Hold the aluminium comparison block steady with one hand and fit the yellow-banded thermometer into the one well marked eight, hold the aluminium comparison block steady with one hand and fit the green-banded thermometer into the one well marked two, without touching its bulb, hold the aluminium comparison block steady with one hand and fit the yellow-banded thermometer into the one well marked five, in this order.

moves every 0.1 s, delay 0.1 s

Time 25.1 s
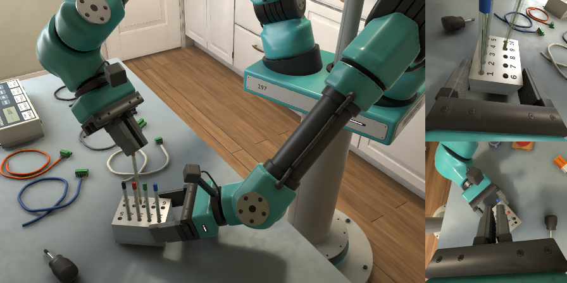C536 R467602383554572457438499422006 L472643383405531509509500600075

R483502492
R483503493
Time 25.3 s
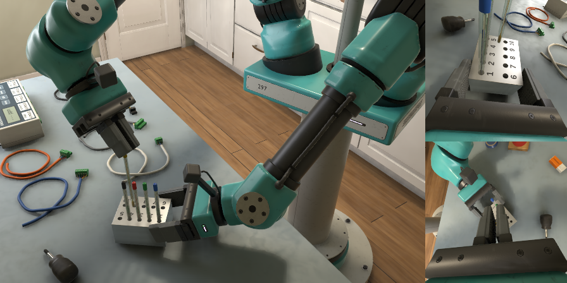C536 R464602382555572457438500422006 L472643383405531509509500600075

R487504491
R492505491
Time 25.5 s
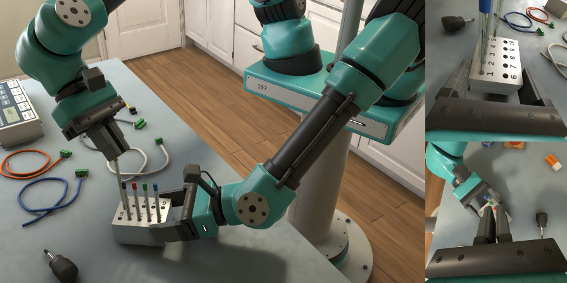C536 R460603380555572457438500422006 L472643383405531509509500600075

R497504494
hold
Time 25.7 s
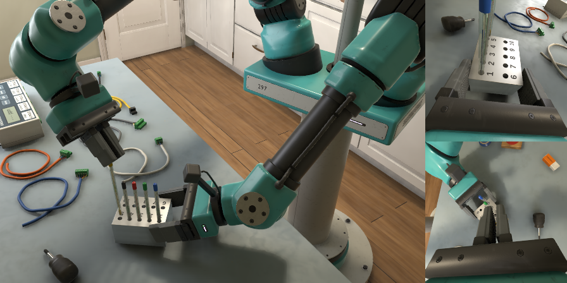C536 R459604378555572457438500421006 L472643383405531509509500600075

hold
hold
R500501500
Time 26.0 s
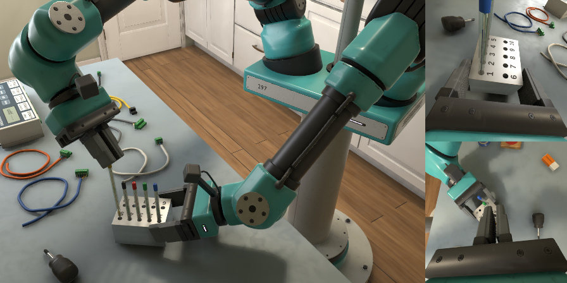C536 R459604378555572456438500422006 L472643383405531509509500600075

R500504500501500500500
R500506500
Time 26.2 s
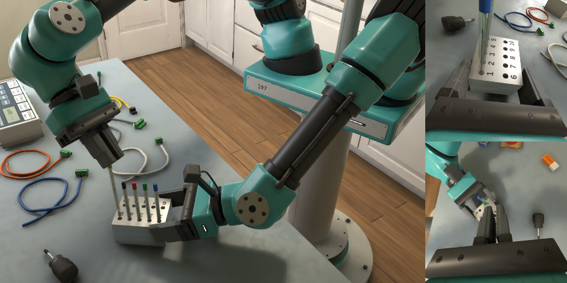C536 R459604378555572457438500422006 L472643383405531509509500600075

R500506500
R500505500
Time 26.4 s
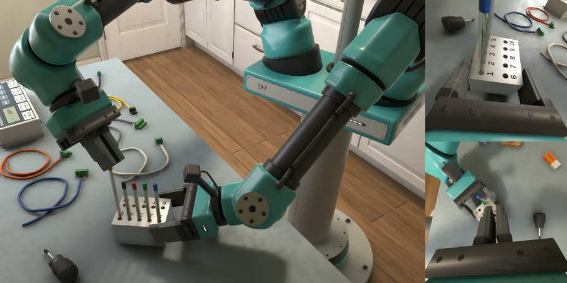C536 R459606378555572457438500422006 L472643383405531509509500600075

R500505500
R500505500
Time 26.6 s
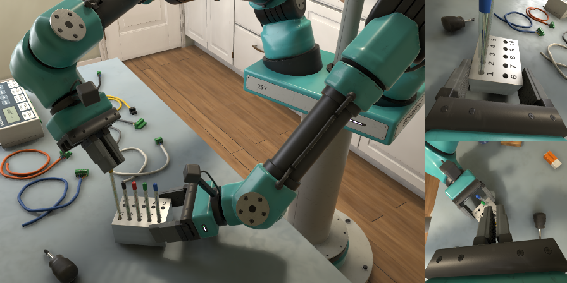C536 R459607378555572457438500422006 L472643383405531509509500600075

R500506500
R500506500
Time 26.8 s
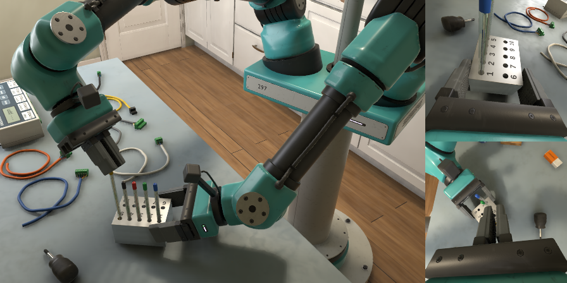C536 R459608378555572457438500422006 L472643383405531509509500600075

R500506500
R500506500
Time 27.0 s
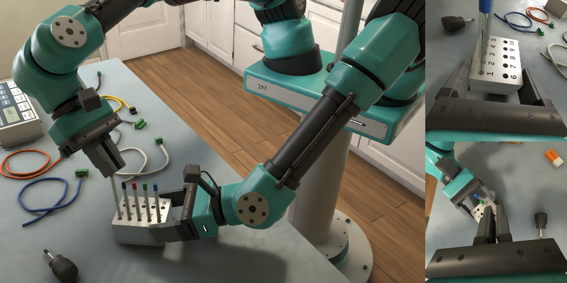C536 R459609378555572457438500422006 L472643383405531509509500600075

R500506500
R500505500
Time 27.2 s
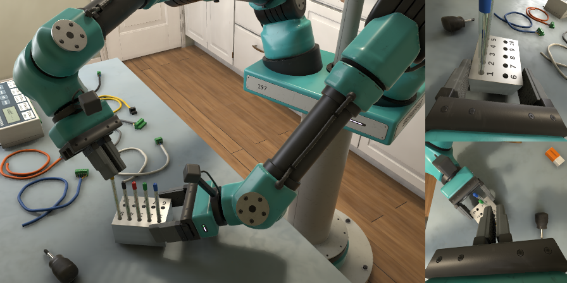C536 R459610378555572457438500422006 L472643383405531509509500600075

R500506500
R500506500
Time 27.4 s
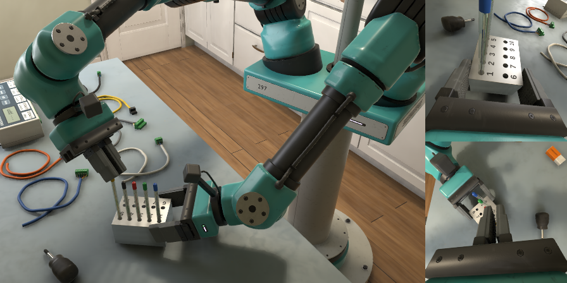C536 R459612378555572457438500422006 L472643383405531509509500600075

R500506500
R500505500
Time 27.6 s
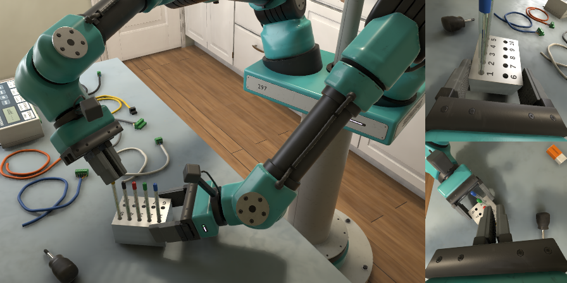C536 R459613378555572457438500422006 L472643383405531509509500600075

R500505500
R500505500
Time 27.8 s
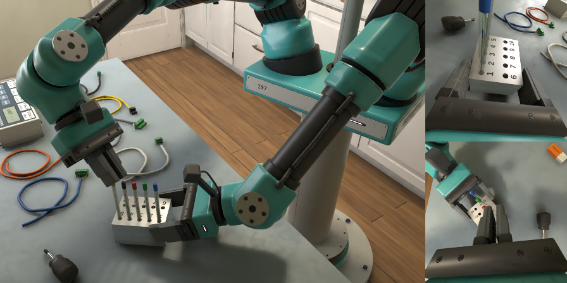C536 R459614378555572457438500422006 L472643383405531509509500600075

R500506500
R500504500
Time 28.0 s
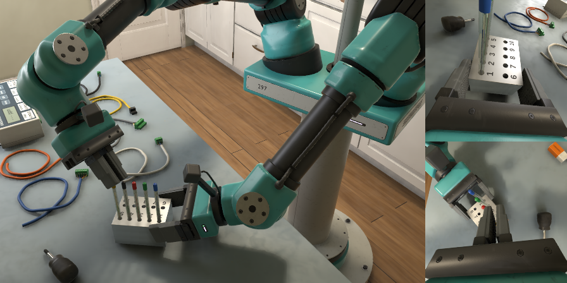C536 R459615378555572457438500422006 L472643383405531509509500600075

R500500500
hold
hold
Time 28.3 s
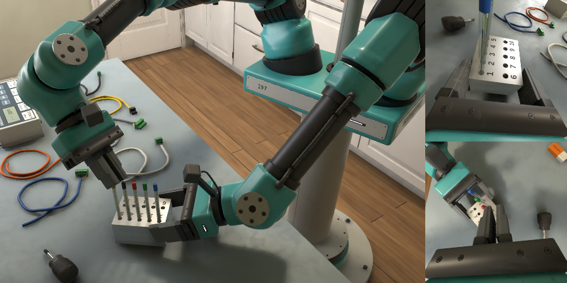C536 R459615378555572457438500422006 L472643383405531509509500600075

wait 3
R500500500500500500520
hold
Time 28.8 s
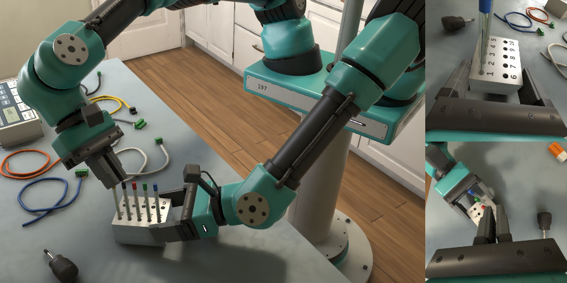C536 R459615378555572457438500422006 L472643383405531509509500600075

hold
hold
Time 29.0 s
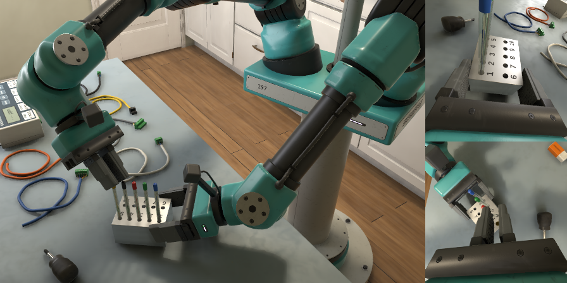C536 R459615378554572457438500422016 L472643383405531509509500600075

hold
hold
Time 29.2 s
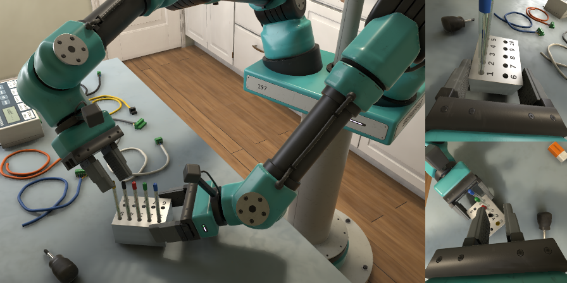C536 R459615378555572457438500422026 L472643383405531509509500600075

R500499500
R500496500
R500493501 L500500500500500500519
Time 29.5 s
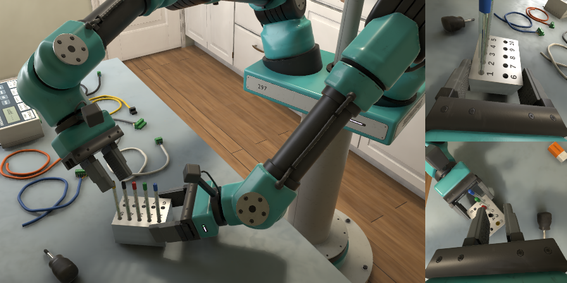C536 R459615378555572457438500422026 L472643383405531509509500600075

R499489501
R498487501
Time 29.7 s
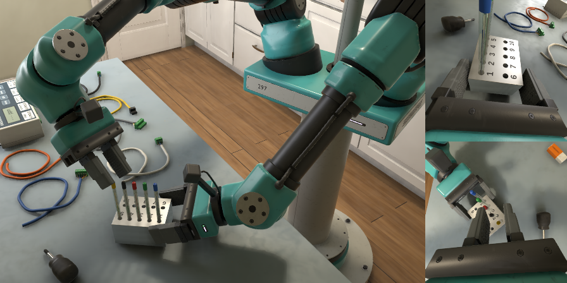C536 R459613378554572457438500422026 L472643383405531509509500600086

R498484502
R496483503
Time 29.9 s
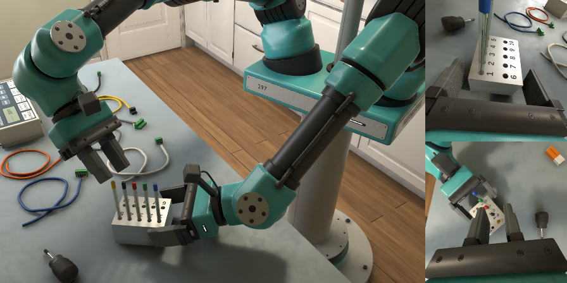C536 R458610378555572457438500422026 L472643383405531509509500600094

R495482504
R493483505 L502499500
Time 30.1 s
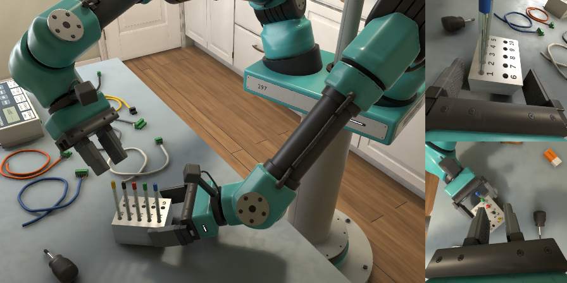C536 R457606379555572457438500422026 L472643383405531509509500600094

R492484506 L509497499
R491485506 L516493498
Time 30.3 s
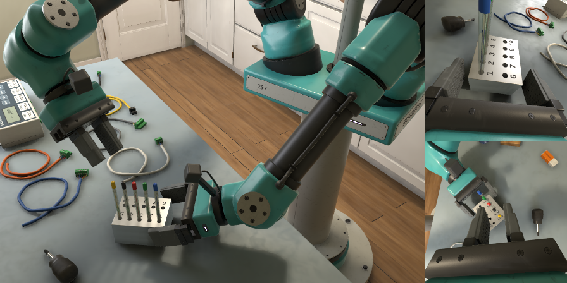C536 R456602380554572457438500422026 L473643383405531509509500600094

R491486507 L522487498
R491488508 L525482498
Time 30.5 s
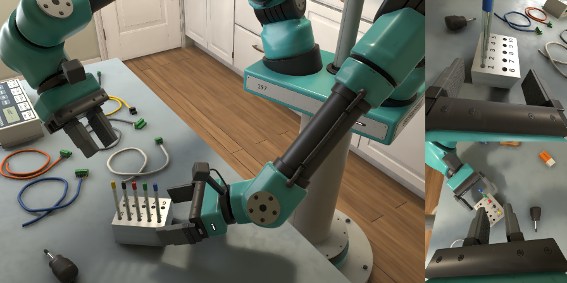C536 R454599381554572457438500422026 L477641383405531509509500600094

R491489508 L524479498
R491490507 L521478497
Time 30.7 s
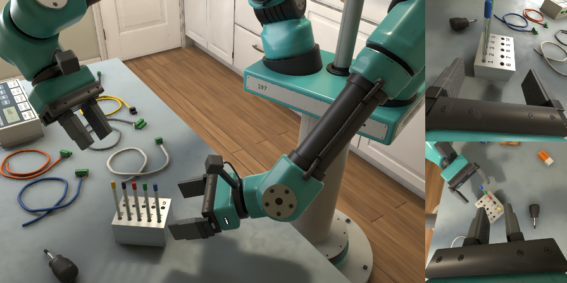C536 R452597383555572457438500422026 L483637382405531509509500600094

R493493505 L516480498
R496497503 L510486499
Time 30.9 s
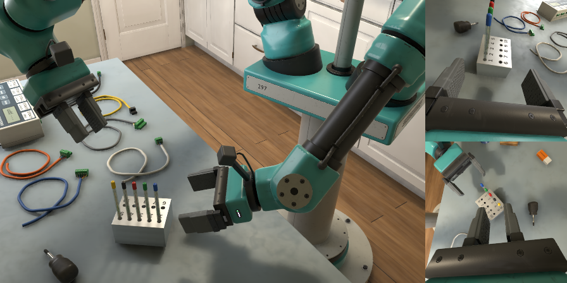C536 R450594385554572457438500422026 L487632382405531509509500600094

L504492500
R499500501 L501498500
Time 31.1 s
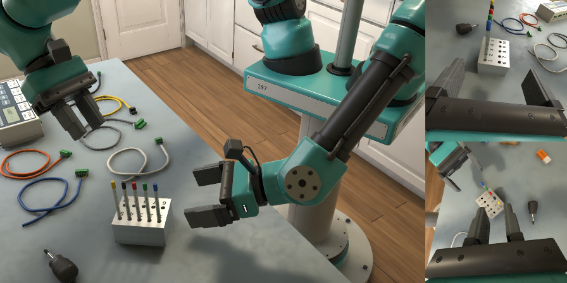C536 R449594385555572457438500421026 L489629382405531509509500600094

hold
L500500500
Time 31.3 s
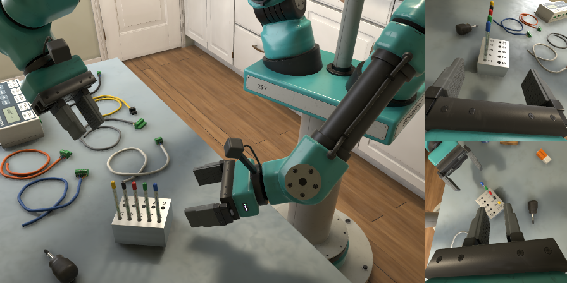C536 R449594385555572457438500422026 L489629382405531509509500600094

hold
hold
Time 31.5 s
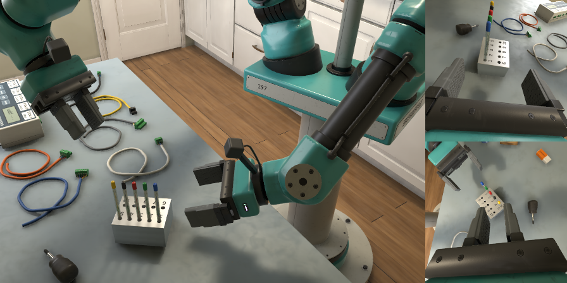C536 R449594385555572457438500422026 L489629382405531509509500600094

hold
hold
